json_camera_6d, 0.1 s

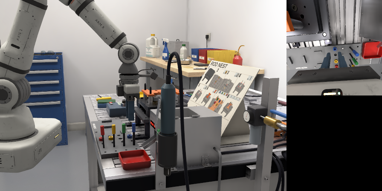R -47 74 1058, 1 98 22, 25 21 -95, 24. Camera 1190, -1 -98 -21
{"arm": {"position": [-0.047, 0.074, 1.058], "rotation": [0.969, -0.061, 0.239, 0.246, 0.207, -0.947], "gripper": 0.024}}

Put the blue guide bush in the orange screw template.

{"arm": {"position": [-0.049, 0.113, 1.062], "rotation": [0.969, -0.061, 0.238, 0.246, 0.204, -0.948], "gripper": 0.024}}
